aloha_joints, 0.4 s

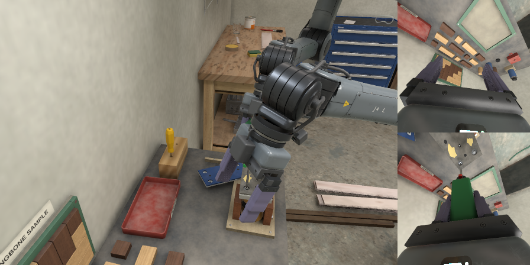R joints 11 -7 -49 90 -15 -79 17, 389 165 1153, 25 29 -92, -76 66 0, 46. L joints -1 3 8 111 35 -89 -26, 468 372 1192, 36 10 -93, -28 96 0, 94. Torso joints 786. Base. Camera 556 732 1564, -5 -84 -55, -100 6 0
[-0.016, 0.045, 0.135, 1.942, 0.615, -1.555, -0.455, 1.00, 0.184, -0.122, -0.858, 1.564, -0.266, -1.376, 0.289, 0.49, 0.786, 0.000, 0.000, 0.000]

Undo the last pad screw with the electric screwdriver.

[-0.016, 0.046, 0.134, 1.944, 0.615, -1.557, -0.454, 1.00, 0.189, -0.130, -0.853, 1.548, -0.268, -1.379, 0.286, 0.39, 0.785, 0.000, 0.000, 0.000]
